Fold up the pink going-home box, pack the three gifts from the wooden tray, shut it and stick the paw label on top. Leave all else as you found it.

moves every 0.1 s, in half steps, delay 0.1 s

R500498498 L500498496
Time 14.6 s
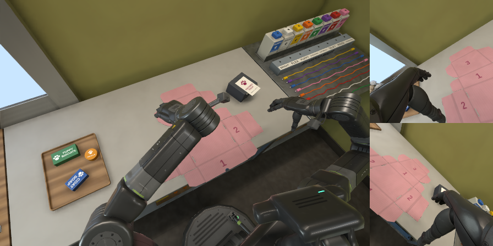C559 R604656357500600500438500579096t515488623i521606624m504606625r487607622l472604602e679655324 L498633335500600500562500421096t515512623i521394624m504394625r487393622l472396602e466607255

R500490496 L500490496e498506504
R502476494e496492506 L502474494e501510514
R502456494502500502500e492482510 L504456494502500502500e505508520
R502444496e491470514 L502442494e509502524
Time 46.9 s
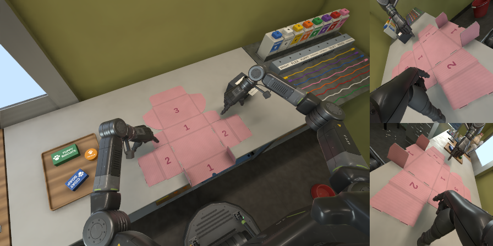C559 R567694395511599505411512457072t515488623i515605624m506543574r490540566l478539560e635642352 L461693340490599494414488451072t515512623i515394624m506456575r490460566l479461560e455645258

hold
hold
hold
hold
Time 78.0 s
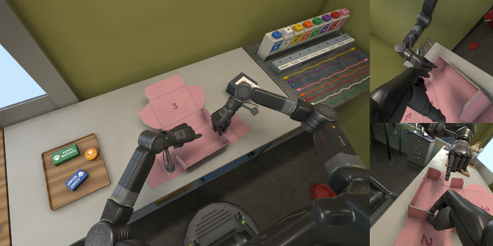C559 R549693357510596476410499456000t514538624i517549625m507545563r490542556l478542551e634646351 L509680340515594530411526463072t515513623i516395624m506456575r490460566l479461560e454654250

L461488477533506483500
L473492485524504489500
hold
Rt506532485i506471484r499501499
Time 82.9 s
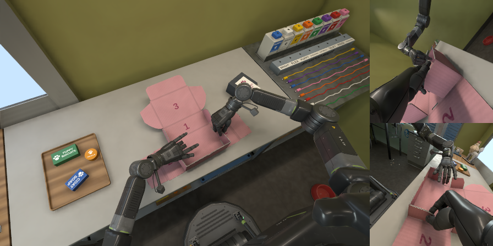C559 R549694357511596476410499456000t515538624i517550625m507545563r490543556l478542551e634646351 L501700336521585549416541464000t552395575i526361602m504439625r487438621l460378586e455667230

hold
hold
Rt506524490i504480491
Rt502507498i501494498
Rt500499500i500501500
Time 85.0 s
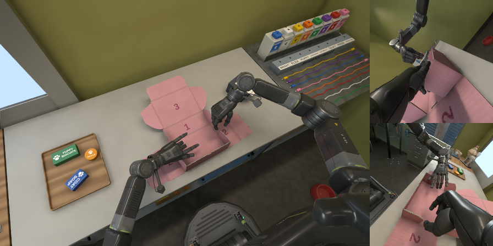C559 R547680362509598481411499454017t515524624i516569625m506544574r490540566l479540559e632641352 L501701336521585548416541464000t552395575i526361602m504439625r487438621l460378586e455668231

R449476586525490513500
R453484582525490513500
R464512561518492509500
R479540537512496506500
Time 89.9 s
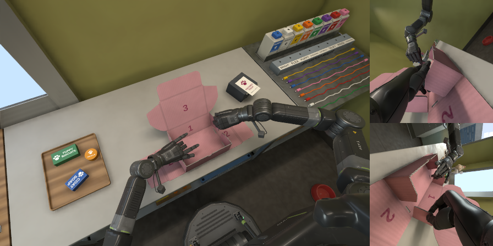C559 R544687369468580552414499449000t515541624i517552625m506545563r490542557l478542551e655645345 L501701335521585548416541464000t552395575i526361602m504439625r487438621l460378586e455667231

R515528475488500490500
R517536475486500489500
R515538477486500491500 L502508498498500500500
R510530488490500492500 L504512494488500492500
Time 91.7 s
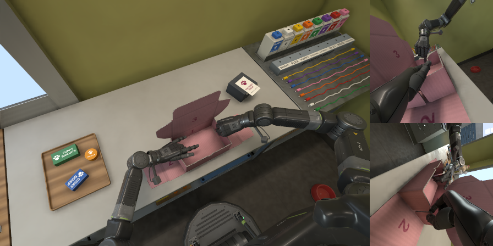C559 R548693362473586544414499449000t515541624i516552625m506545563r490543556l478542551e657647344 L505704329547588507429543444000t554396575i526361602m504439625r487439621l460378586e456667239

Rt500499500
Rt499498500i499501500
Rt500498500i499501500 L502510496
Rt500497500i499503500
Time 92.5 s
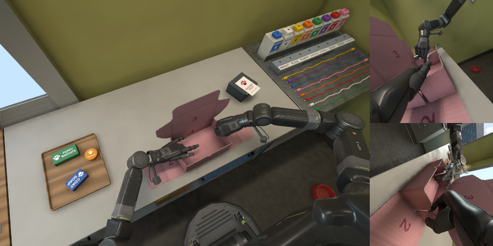C559 R548695362474586543414500449009t515530624i515564625m506545566r490541559l478541553e656647344 L505704329547588508429543444000t554396575i526361602m504439625r487439621l460378586e456667239

Rt500482500i500517500m500500505r500500502l500500504
Rt500482500i500517500m500500505r500500502
Rt500483500i500517500l500500502
Rt500486500i500513500r500500502
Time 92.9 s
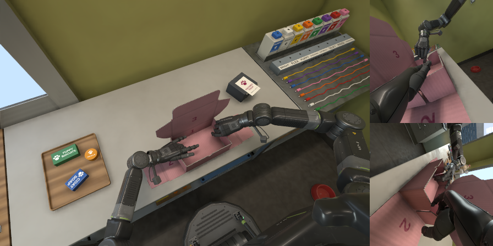C559 R548695362474586543414500449042t515508624i515587625m506544573r490540563l478539558e656647344 L505704329547588508429543444000t554396575i526361602m504439625r487439621l460378586e456667239

Rt500486499i500513498r500500502
hold
hold
hold
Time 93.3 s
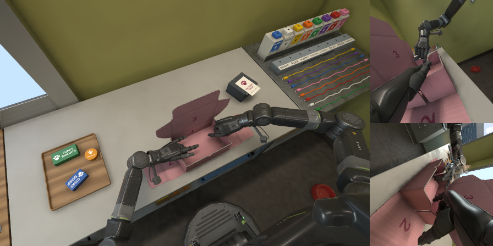C559 R548695362474586543414500449070t515489623i515604624m506544574r490540565l478539559e656647344 L505704329547588508429543444000t554396575i526361602m504439625r487439621l460378586e456667239

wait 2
R500480500
R500450500
R506426502498500498500
R514424505496500496500e508460506
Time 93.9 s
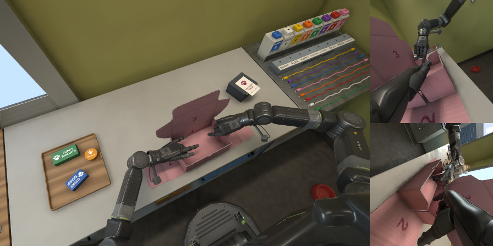C559 R548691363474586543414500449071t515488623i515605624m506544574r490540566l478539559e656646344 L505704329547588507429543444000t554396575i526361602m504439625r487439621l460378586e456667239

R535440519488500490500
R557464534479500483500 L502510496
R576480545471502479500
R582488547469502477500
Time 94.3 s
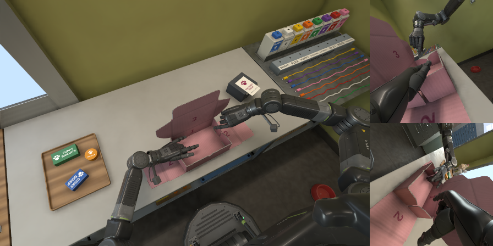C559 R555679366480591536414501449071t515488623i515605624m506544574r490540566l478539559e658639345 L505704329547588508429543444000t554396575i526361602m504439625r487439621l460378586e456667239

R586490547469502477500
R584492547469500475500
R582498547471500477500
R580508547475500477500e490488506
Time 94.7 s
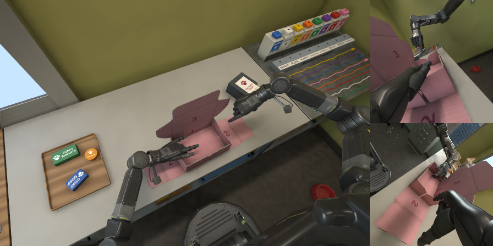C559 R572678375494598517414504449071t515488623i515605624m506544574r490540566l478539559e660636344 L505704329547588508429543444000t554396575i526360602m504439625r487439621l460378586e456667239

R582526543483502481500
R582544543493502484500
R582560539502500490500
R580566539506500492500
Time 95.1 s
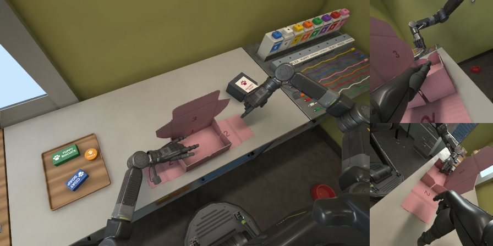C559 R588682383507600504414508449071t515488623i515605624m506544574r490540566l478539559e660636345 L505704329547588508429543444000t554396575i526360602m504439625r487439621l460378586e456667239

R559550528506500494500
R529526515
hold
hold
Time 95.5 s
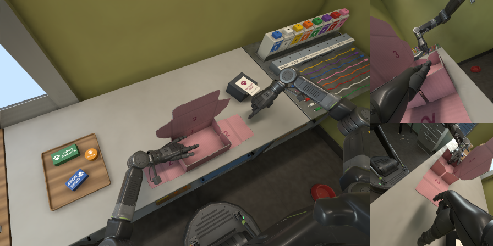C559 R600693389511599507415513449071t515488623i515605624m506544574r490540566l478539559e662638343 L505704329547588508429542444000t554396575i526360602m504439625r487439621l460378586e456667239

hold
hold
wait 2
R496498498
hold
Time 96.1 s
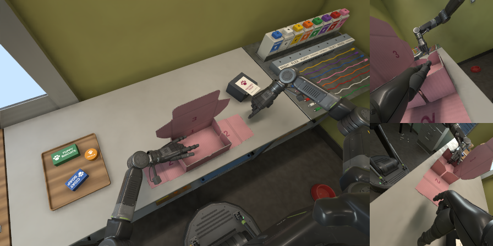C559 R600693389511599507415513449071t515488623i515605624m506544574r490540566l478539559e662638343 L505704329547588508429542444000t554396575i526360602m504439625r487439621l460378586e456667239

hold
hold
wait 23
R509512486500504498500
R517528475500506496500
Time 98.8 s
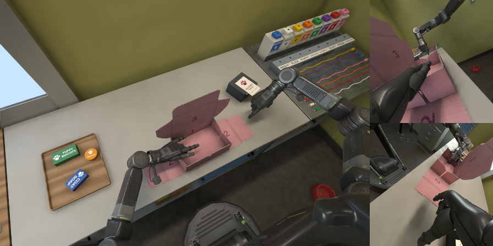C559 R600693389511599507415513449071t515488623i515605624m506544574r490540566l478539559e662638343 L505704329547588508429543444000t554396575i526360601m504439625r487439621l460378586e456667239

R517540477
R508540490500502500500
R500534498
R494526498e496502502
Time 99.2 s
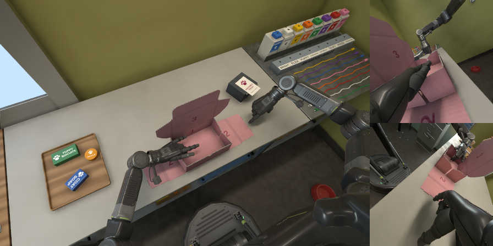C559 R603701386512599507414514452071t515488623i515605624m506544574r490540566l478539559e665640341 L505704329547588507429542444000t554396575i526359601m504439625r487439621l460378586e456667239

R488512492
R484502491
R486496491
R490490494
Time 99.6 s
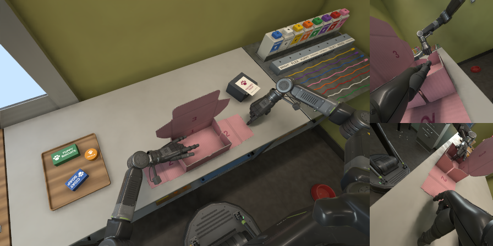C559 R601703385512599507414514452071t515488623i515605624m506544574r490540566l478539559e665640341 L505704329547588508429542444000t554396575i526359601m504439625r487439621l460378586e456667239

R492488496498500502500i501502500
R494484496496500508500
R496484496493500516500i501505498
R496482496487500523500i500507497
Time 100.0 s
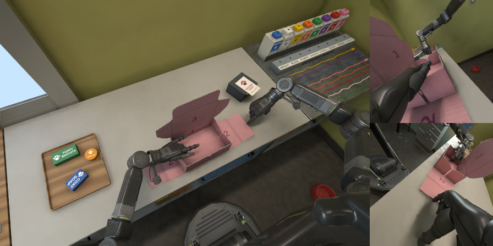C559 R600701385509599505413510452069t515488623i516601625m506544574r490540566l478539559e665640341 L505704329547588507429542444000t554396575i526359601m504439625r487439621l460378586e456667239

R494484496483500529500i500508497
R492484494481500533500i500509497
R490484492481500537500
R488484492479500537500i500506498
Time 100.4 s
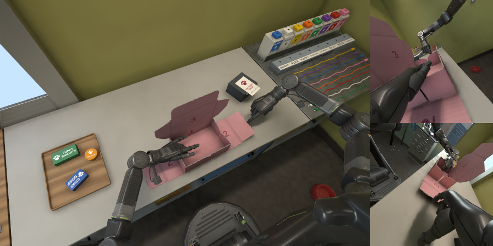C559 R598698384490599494413488452070t515488623i516602624m506544574r490540566l478539559e666642340 L505704329547588508429542444000t554396575i526359600m504439625r487439621l460378586e456667239

R482486491481500535500i499504499
R475490487483500531500i499503499
R467494481487500525500i499503499
R463496477489500518500i500501500
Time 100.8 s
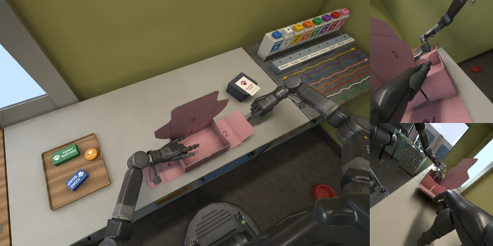C559 R594696382468593482419464455070t515488623i515602624m506544574r490540566l478539559e665646340 L505704329547588508429543444000t554396575i526359600m504439625r487439621l460378586e456667239

R471496483494500510500i500499500
hold
Ri500499500
R500498500500500500500i500499500
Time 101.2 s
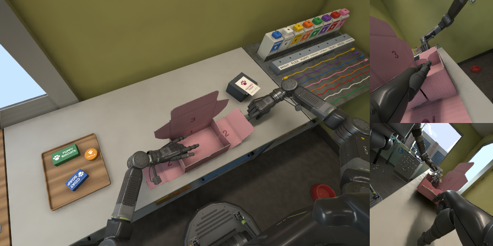C559 R590696379462590479421457456069t515488623i515600625m506544574r490540566l478539559e664649339 L505704329547588508429543444000t554396575i526359600m504439625r487439621l460378586e456667238

hold
Ri500498501
Ri500498501
Ri501498501
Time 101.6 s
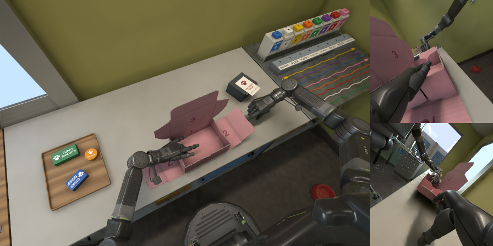C559 R590696379462590478421457456067t515488623i515597626m506544574r490540566l478539559e664649339 L505704329547588508429543444000t554396575i526359600m504439625r487439621l460378586e456667238

hold
hold
Ri500501500
Ri500502500
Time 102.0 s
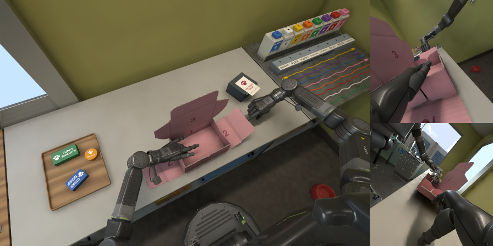C559 R590696379462590479421457456066t515488623i516595626m506544574r490540566l478539559e664649339 L505704329547588508429543444000t554396575i526359600m504439625r487439621l460378586e456667238

Ri500503499
hold
Ri500503499
Ri500504499
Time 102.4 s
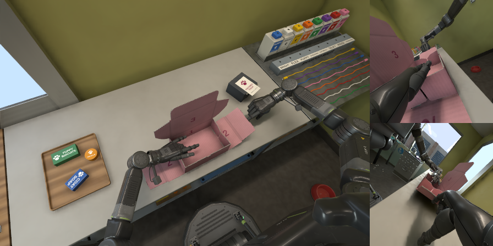C559 R590696379462590479421457456067t515488623i516596626m506544574r490540566l478539559e664649339 L505704329547588508429543444000t554396575i526359600m504439625r487439621l460378586e456667238

hold
hold
hold
Ri499501500
hold
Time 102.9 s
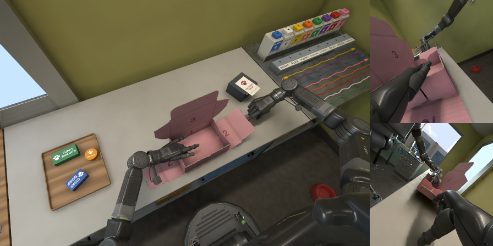C559 R590696379462590478421457456068t515488623i516598626m506544574r490540566l478539559e664649339 L505704329547588508429543444000t554396575i526359600m504439625r487439621l460378586e456667238

Ri499500500
hold
R498498498
Ri500502499
hold
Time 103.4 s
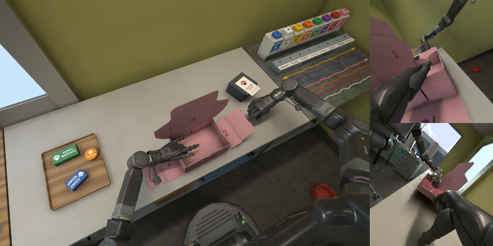C559 R590696379462590479421457456067t515488623i515597626m506544574r490540566l478539559e664649339 L505704329547588508429543444000t554396575i526359600m504439625r487439621l460378586e456667239

R496496496t500505501i500498501
R477486485496500506500t500511501i500493500e502494500 L498510494
R453472472492500512500t500515501i500489500 L494510492
R439458464491500518500t500513500i500493499 L492510490
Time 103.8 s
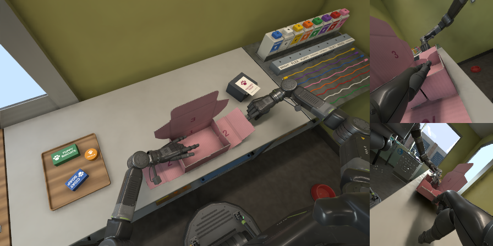C559 R588694378460589477422454457056t515496624i515591627m506544574r490540566l478539559e664649339 L505704329547588508429542444000t554396575i526359600m504439625r487439621l460378586e456667238

R437450464489500520500t500512500i500494499 L492510490
R437450464489500522500t500512500i500491500 L494510490
R433454463487500523500t500512500i500490500e488532494
R428460461487500523500t500509500i500495500e482548491
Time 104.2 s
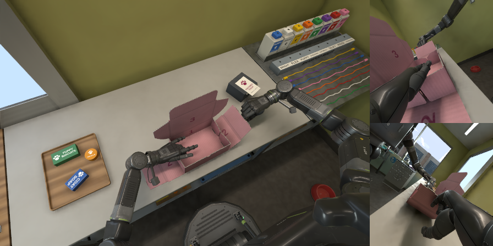C559 R573684370447579470431439461032t515514625i515577626m506544574r490540566l478539559e663652339 L504704328547588508429543444000t554396575i526359600m504438625r487439621l460378586e456667238

R426470459487500523500t500502500i500497500e472560489 Lm500502500
R428480459489500520500t500502500e467562485
R428492459491502520500i500496500e463560485 Lm501503500
R435506462493502514500t501508499i501492499m500500498r500500498l501500499 Lm501504500
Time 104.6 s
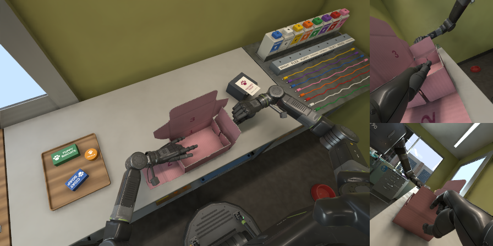C559 R561679363438570464439428466026t515518624i515573626m506544574r490540566l478539559e658660337 L504704328547588508429543444000t555396575i526359600m504438626r487439621l460378586e456667237

R441520468t500501500i499502500m500500501r500500501l501500500 Lm501504499
R457526476502500496500m500500501r500500501
R469528483508500488500i499508500
R484520491508500488500i499507500
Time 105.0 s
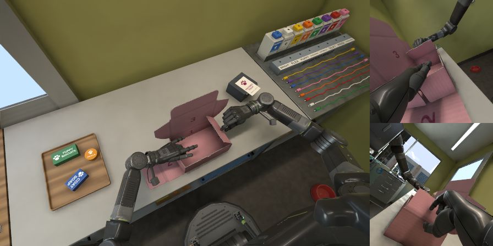C559 R551683357435567464441426468022t515520624i515570625m506544574r490540566l479539559e653668336 L504704328547588508429543444000t555396575i526359600m505441625r487439621l460378586e456667238

R492510494i499507500
hold
Ri500503501
Ri500501501
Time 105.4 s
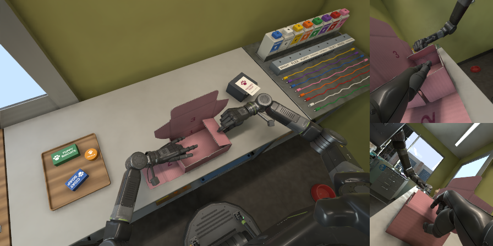C559 R550685356438570465438429466026t515519624i514577625m506544574r490540566l479539559e652667336 L504704328547588508429543444000t555396575i526359600m505441625r487439621l460378586e456667238

R496502498504500494500i500500501 L500510496
R492504496511498482500i500499500 L500508496
R488506494517498469500i500498500
R488508494521498463500i500497500 L500506496
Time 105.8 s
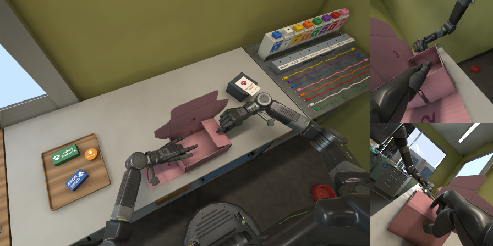C559 R549686356443576468434435463026t515519624i514577626m506544574r490540566l479539559e652666337 L504704328547588508429543444000t555396575i526359600m505441625r487439621l460378586e456667238

R488512494521500463500
R490514494521500463500i501497500e489458526 Lm498497500
R490516492521500463500 Lm497495500
R490520492521500463500
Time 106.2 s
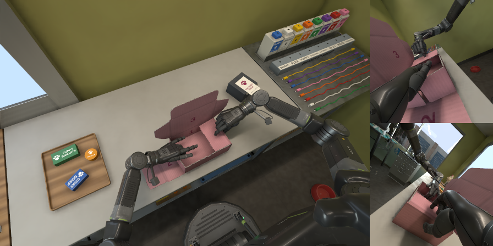C559 R548688356464591479421459455025t515519624i515575626m506544574r490540566l479539559e650659342 L504704328547588507429543444000t555396575i526359600m504440625r487439621l460378586e456667238

R490522492521500463500 Lm500499500
R492524492521500461500 Lm501501500
R492522494521500463500i500498500 Lm501502500
R492522494521500463500
